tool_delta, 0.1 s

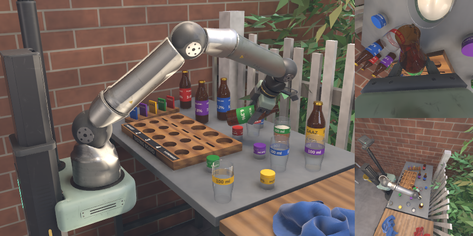R 252 406 1239, -36 80 48, -9 48 -87, 57. Base. Camera 522, -1 32 95, 100 3 0

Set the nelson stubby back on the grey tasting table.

R489482494497506499491
